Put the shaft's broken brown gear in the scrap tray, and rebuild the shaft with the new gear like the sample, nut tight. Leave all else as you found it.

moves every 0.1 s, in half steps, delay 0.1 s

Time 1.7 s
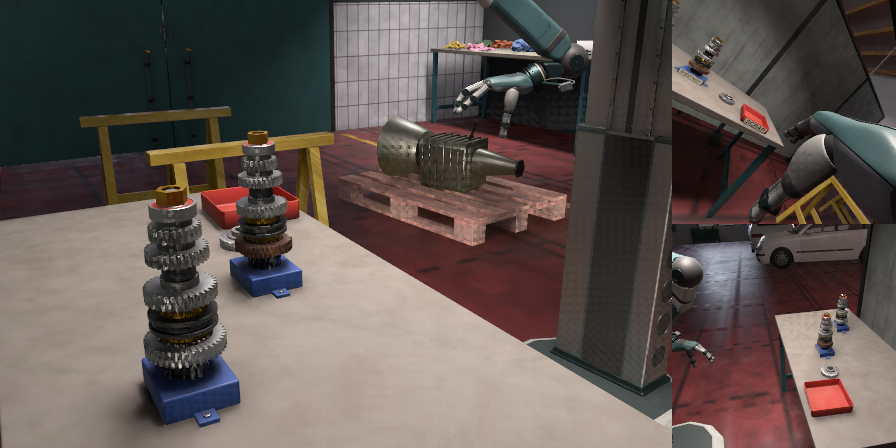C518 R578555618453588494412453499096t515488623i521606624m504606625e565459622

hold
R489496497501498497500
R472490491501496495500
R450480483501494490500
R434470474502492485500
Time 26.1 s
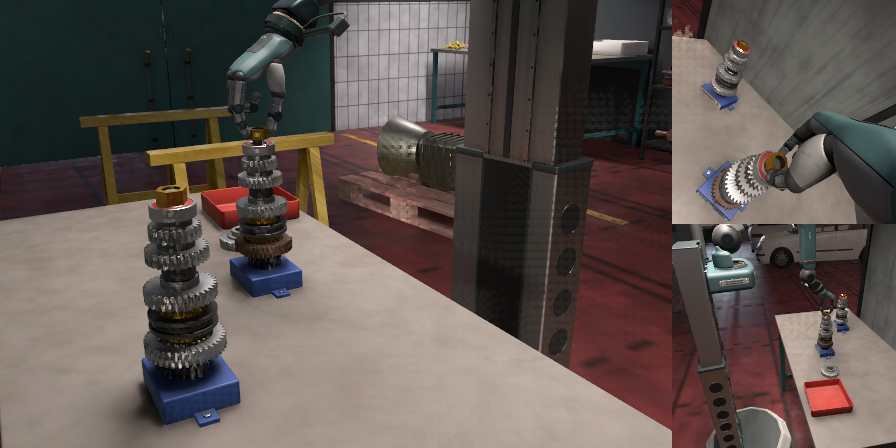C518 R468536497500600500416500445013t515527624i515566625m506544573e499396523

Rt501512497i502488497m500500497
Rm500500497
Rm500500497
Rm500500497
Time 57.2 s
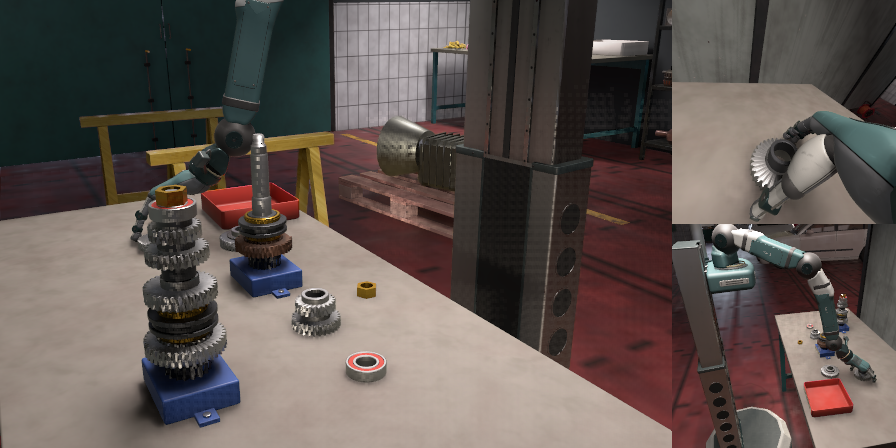C518 R414595539484591462408500538096t515491624i521602625m504609625e479465555

R508456502t500503500i500498500m500493500
R525436495
R541426487500496500500t500504501i500497501m500499500
R547438481t499500500i500500501m500498500
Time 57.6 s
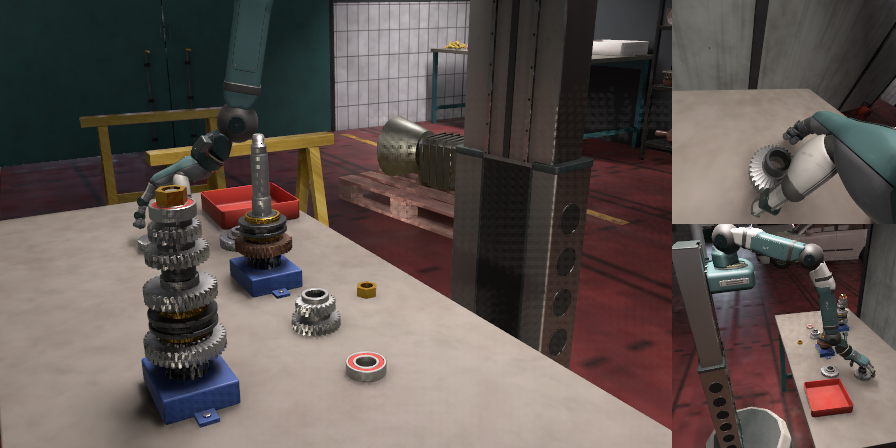C518 R418584539484591461407500538093t516494624i521600625m504602625e476450554

R545456478500494500500
R540470477
R540476477499494498500t500499500
R556474469499492498500
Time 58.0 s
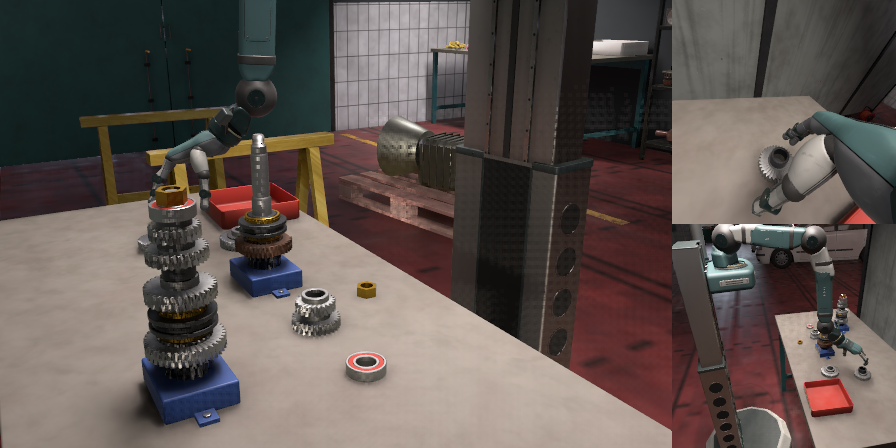C518 R427575535485591461406500534092t515494624i521601626m504601625e476441550

R574466461500488500500i500500499
R587470455500486500500
R591480453499486498500i500500499
R579490458499486498500
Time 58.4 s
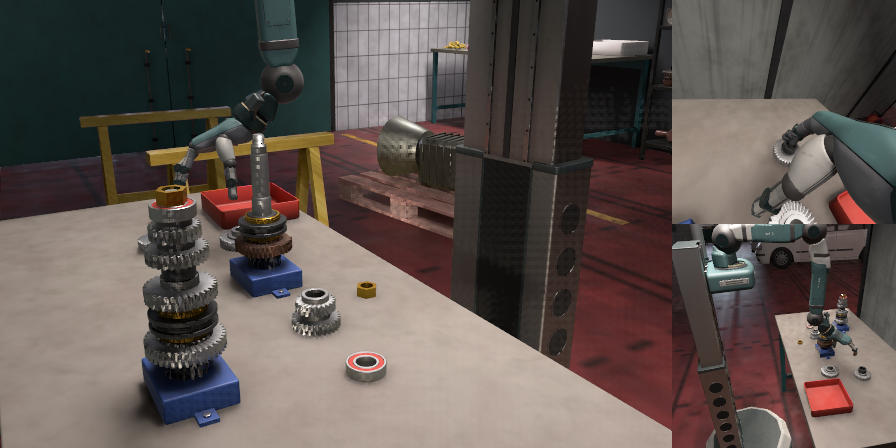C518 R444568527489591460403500526091t515493624i521597627m504601625e478434542

R565498464500488500500
R550502470500490500500
R542504473500490500500
R545508466500488500500
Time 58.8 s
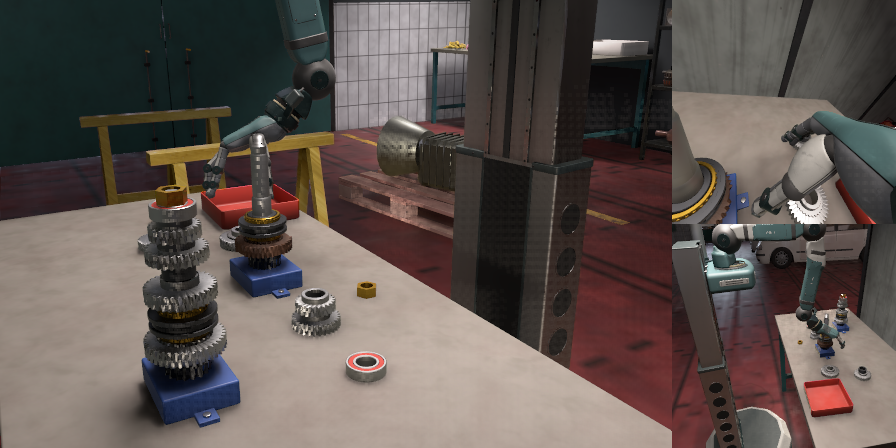C518 R457568520492591459402500518090t515493624i521596627m504601625e480434536

R549510457499486498500
R540512450499484498500
R525510448500484500500
R514510445500486500500
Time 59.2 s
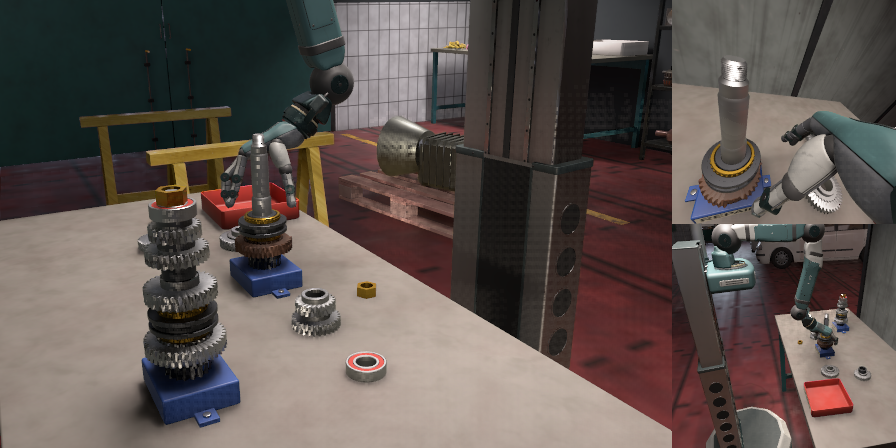C518 R466570511497591459400500507090t515493624i521596627m504601625e483437527

R506512443500486500500
R502512448500488500500
R502508457500492500500
R502504476500496500500
